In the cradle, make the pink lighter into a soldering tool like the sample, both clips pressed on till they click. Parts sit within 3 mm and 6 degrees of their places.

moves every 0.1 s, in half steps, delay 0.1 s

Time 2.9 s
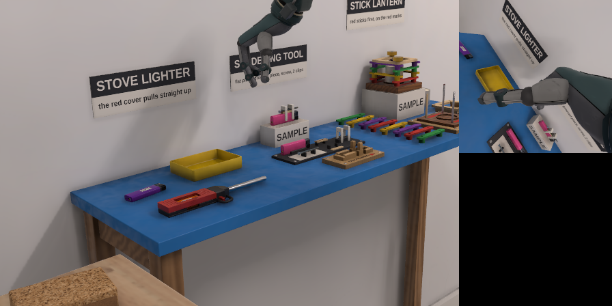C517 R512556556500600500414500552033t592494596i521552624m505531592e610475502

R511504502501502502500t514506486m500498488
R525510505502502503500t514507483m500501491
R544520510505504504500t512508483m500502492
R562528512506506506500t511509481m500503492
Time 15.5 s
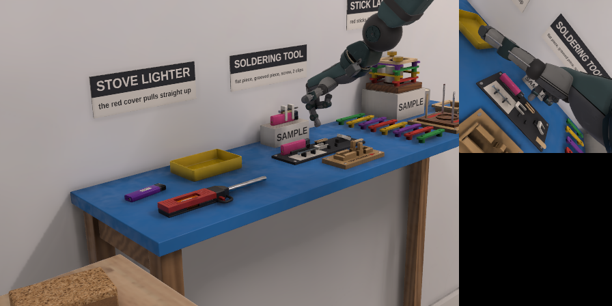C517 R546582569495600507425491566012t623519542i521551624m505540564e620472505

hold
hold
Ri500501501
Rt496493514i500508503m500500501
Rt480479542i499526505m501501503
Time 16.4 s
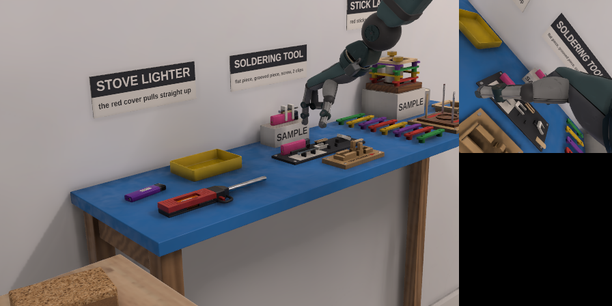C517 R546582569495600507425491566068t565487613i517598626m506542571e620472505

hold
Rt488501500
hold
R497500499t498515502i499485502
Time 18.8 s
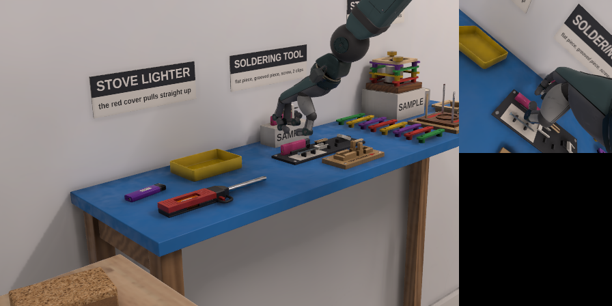C517 R530591565490599492432499574009t517529606i518563607m506544573e608479511

R503522501m500500501
R500510500
R500504500
hold
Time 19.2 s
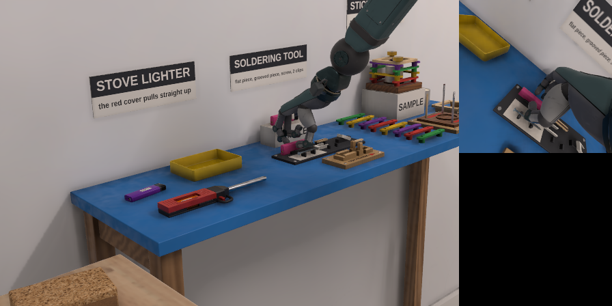C517 R530595565490599492432499574010t517529607i518565608m506544574e606481512

hold
Rt500503500i500496500
Rt500505500i500495500
Ri500495500
Ri501495500
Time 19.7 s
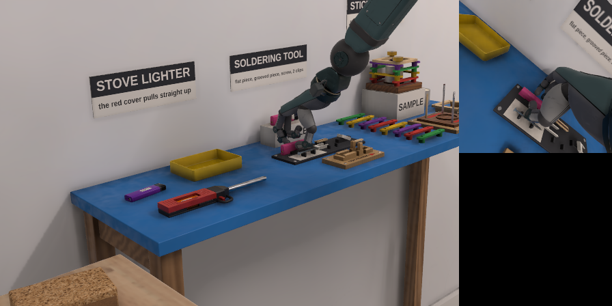C517 R530595565490599492432499574005t517532607i518561608m506544574e606481512

Rt500502500i501494500
Ri501494500
Rt500499499i500499499
Rt500501497i500498497m500500498
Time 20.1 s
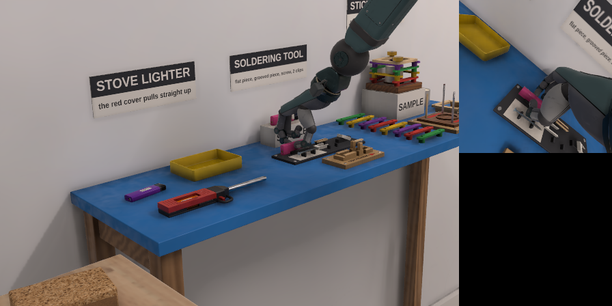C517 R530595565490599492432499574002t517533607i519556609m506544574e606481512

Rt501504497i501497497m500500497
R500496500m500500497
R500490500t501505499i501496499m500500497
R500472500m500500497
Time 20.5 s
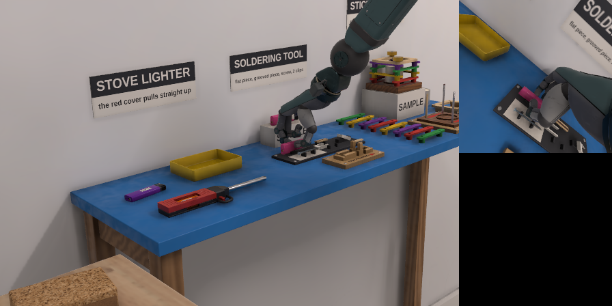C517 R530595565490599492432499574001t518534606i519556607m506544571e607480511

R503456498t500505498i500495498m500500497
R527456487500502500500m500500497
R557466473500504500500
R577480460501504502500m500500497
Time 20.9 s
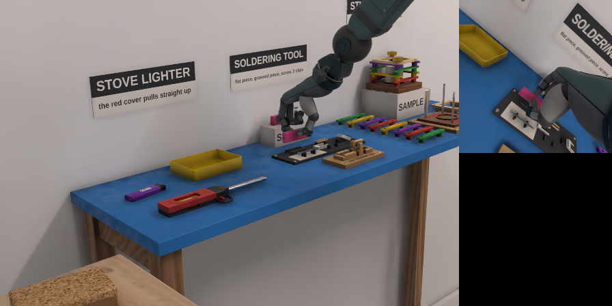C517 R534587563490599493433499574001t518534606i519556608m506544567e614474506

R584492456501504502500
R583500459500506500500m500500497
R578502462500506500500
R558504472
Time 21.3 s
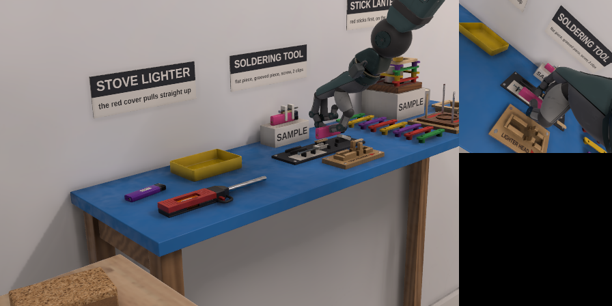C517 R552585554488599494436497577000t518536606i519554607m506544564e625468498

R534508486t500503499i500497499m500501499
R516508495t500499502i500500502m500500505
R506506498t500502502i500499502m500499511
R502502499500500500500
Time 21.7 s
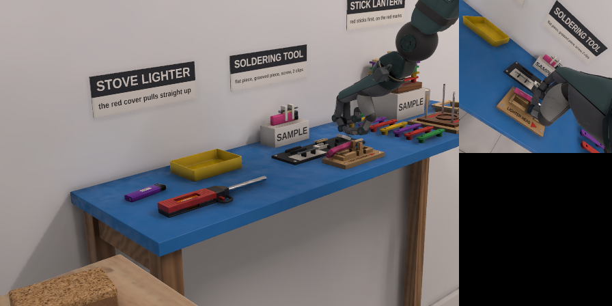C517 R559586551489599494437497578000t518538605i519552607m507544566e628467497

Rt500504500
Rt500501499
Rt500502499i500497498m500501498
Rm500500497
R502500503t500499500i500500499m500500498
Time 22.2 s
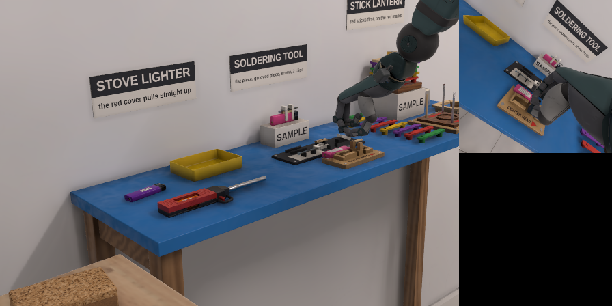C517 R559586551489599494437497578000t518540606i519551608m507543573e627467497

R504498510504498500500t498490503i498511502m500500501
R508496516509496499500t497481503i497524502m500500502
R513494527511494498500t498478502i497525501
R516492537514494496500t499485500m500500502
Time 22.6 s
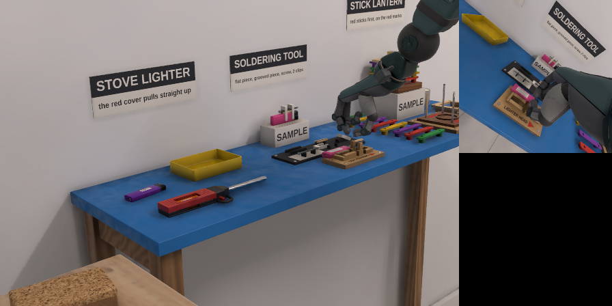C517 R560586554489599498435494576014t516527609i517568610m507543573e628467498

R521490544518492495500t500492499
R518492539517492496500
R513494527512496497500
R508496516506498498500
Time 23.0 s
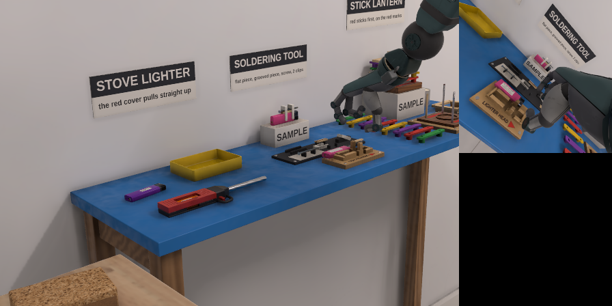C517 R563584562492599510431487572031t515515608i516579609m507543575e629467499

R506498510503498498500
hold
hold
hold
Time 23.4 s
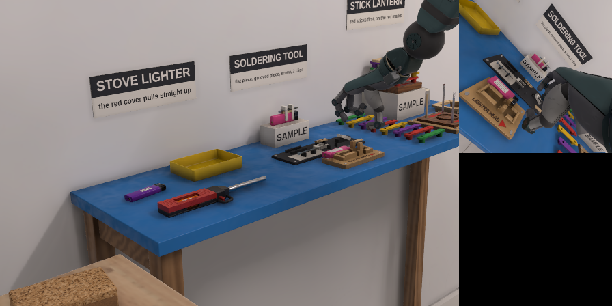C517 R564584564493599512430487570031t515515608i516579609m507543575e629467499

Rt506496508i507489505m499497489
Rt507495509
Rt507495508i505489504
Rt508494506i501488503
Rt508493505i499488502
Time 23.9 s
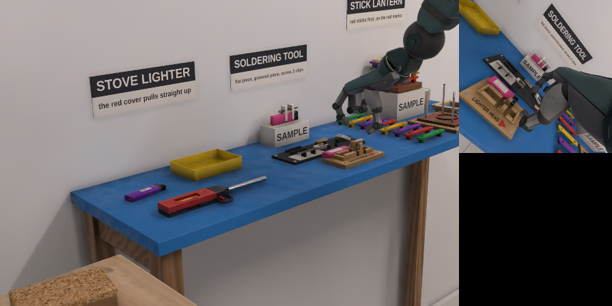C517 R564584564493599512430487570030t523509618i523567615m506540564e629467499

Rt508492504i499488502
Rt509491502i499488501
Rt510491501i498488500
Rt513490498i498489499
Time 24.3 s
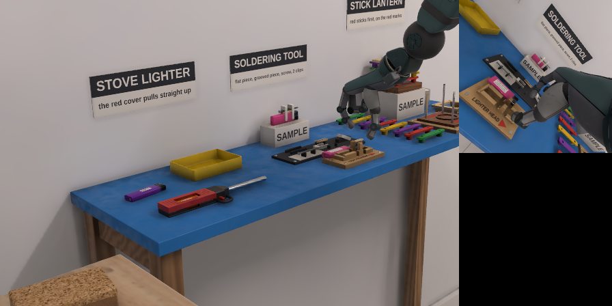C517 R564584564493599512430487571032t534499623i522552618m506540564e629467499

Rt516490495i499495501
Rt518493493i501500503
Rt519496493i501504504
Rt518499492i500505504
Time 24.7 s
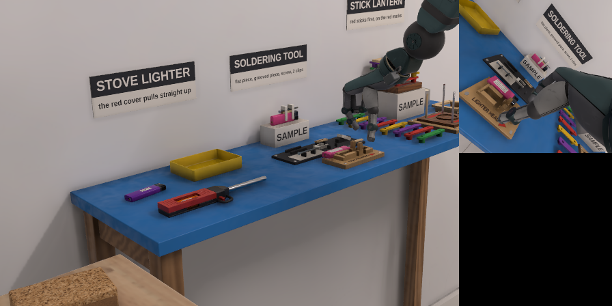C517 R564584564493599512430487571040t554488617i521546620m506540564e629467499

Rt519502491i500505504
Rt519504490
Rt516504490
Rt516504488
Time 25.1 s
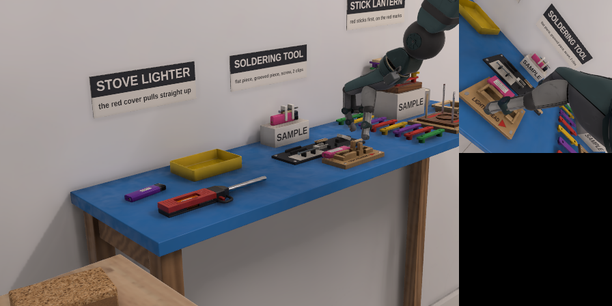C517 R564584564493599512430487571041t579490606i521552624m506540564e629467499

Rt517505486
R500504500503498501500t515506486
R500510500t514506486
R501524497506494498500t513507484
